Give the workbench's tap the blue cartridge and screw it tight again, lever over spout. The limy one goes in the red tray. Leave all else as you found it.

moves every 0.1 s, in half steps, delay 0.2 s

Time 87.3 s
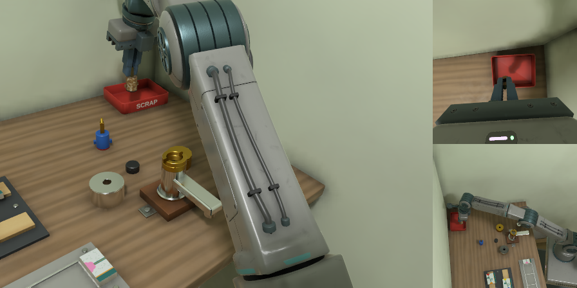C532 R462586462484597518575500567007e502534369

R506532512
R502544504
R500542500
R500526500
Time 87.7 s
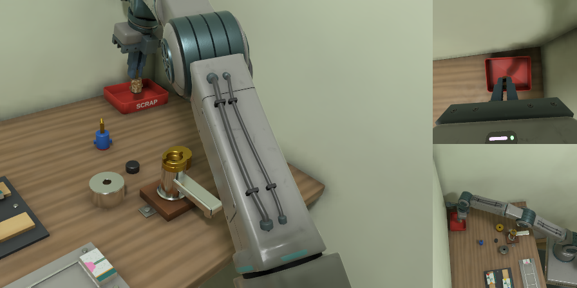C532 R464591465484597518575500567007e502537372

R500512500
hold
hold
R500502500500500500518
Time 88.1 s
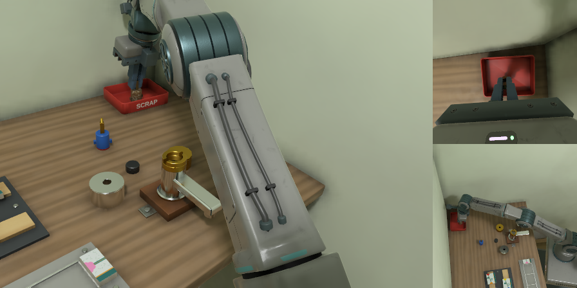C532 R464596465484597518575500567007e502536371

hold
hold
hold
R500496500
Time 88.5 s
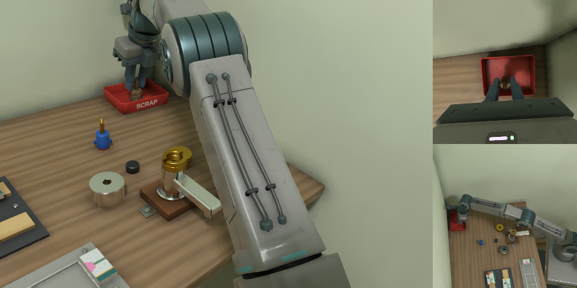C532 R464597465484597518575500567025e502537371

R500490500
R500480500
R501460498
R499446494498498499500
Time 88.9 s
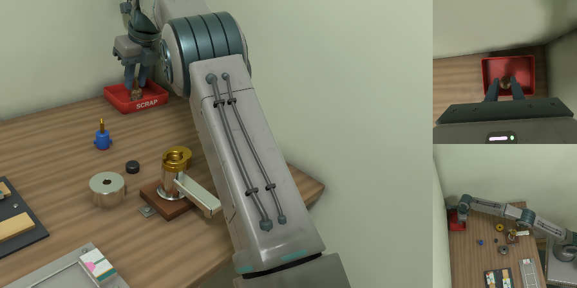C532 R464595465484597518575500567025e502536371

R497438472497488497500
R491446444497472495500
R488460410495454493500
R482480388493442489500
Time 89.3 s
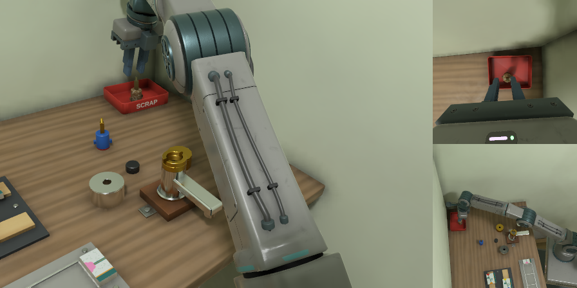C532 R463584460484598515568500573025e503532368

R481496380493436487500
R483504378493434487500
R485510382496434486500
R485514391498434486500
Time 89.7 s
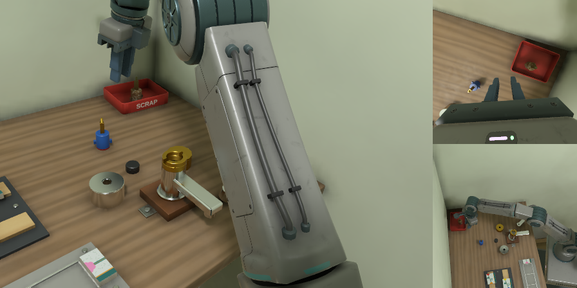C532 R459582437487599505531500595025e504517354

R487514407498436486500e497466449
R492512427498438486500
R495510452500448487500
R498506470502460491500
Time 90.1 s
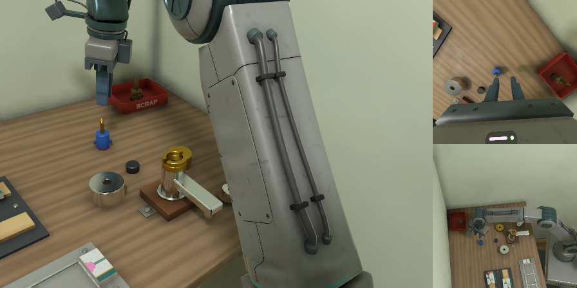C532 R457584417496600500486500599025e504509344

R500502487501478496500
hold
hold
R500500500500500500500
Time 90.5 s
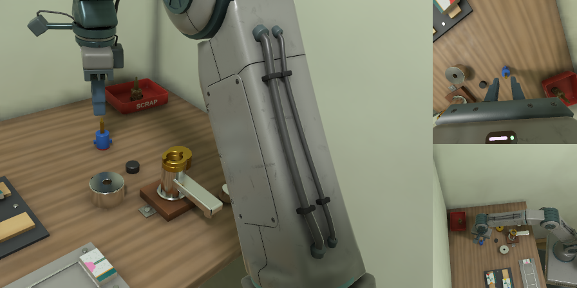C532 R456585414500600500468500595025e505508342

R500504500500498500500
R502516504500492500500
R505532509500486500500
R504550508500488500500
R502558501
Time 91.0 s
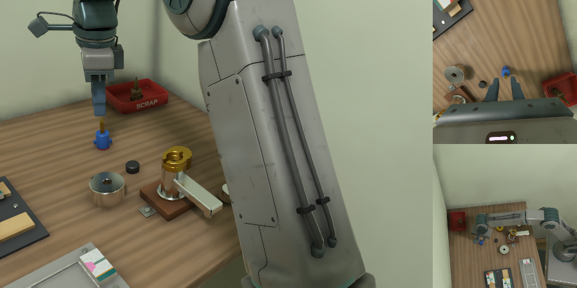C532 R457587414500600500464500593025e504508343

R500548500
R500530500
R502514501
hold
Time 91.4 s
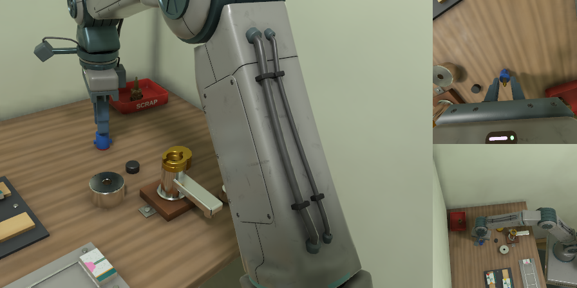C532 R457597415500600500461500592025e503510345

hold
R500498500500500500475
hold
hold
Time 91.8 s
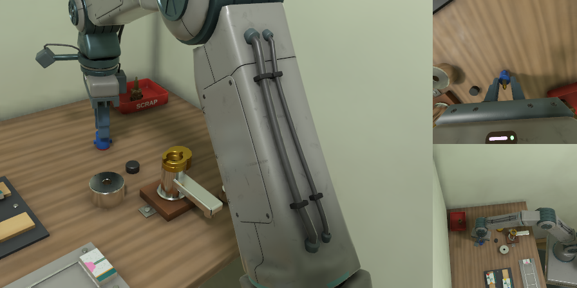C532 R457598415500600500461500592025e503510345

hold
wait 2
R500488500
R503474497
R518454484499496502500
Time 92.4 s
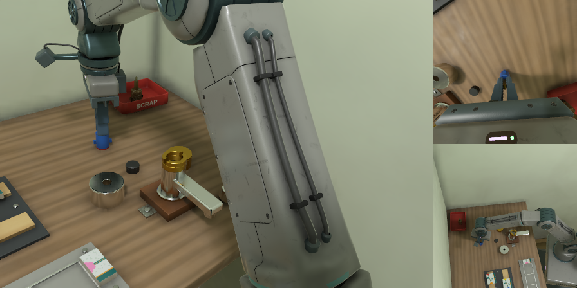C532 R457598415500600500461500592007e503510345

R535438469497490503500
R556432453498486506500
R568434442498482506500
R576440435496480505500
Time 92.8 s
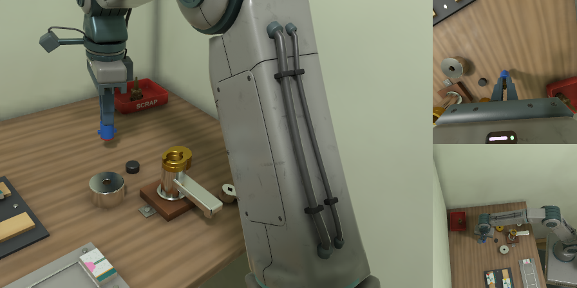C532 R463586409498600499455500590007e510503338

R577444433495480506500
R579452430495480506500
R582456430495480506500
R577464433493478505500
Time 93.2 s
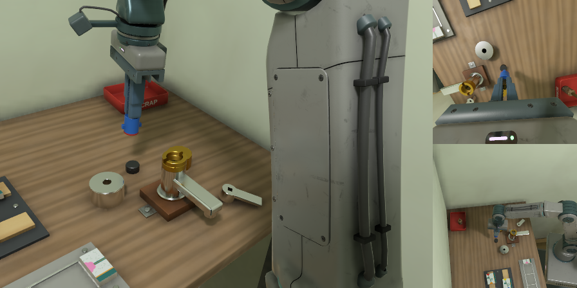C532 R479575396493600496444499583007e523495323

R570474438493480505500
R556492453495484503500
R542508464496488502500
R521518484
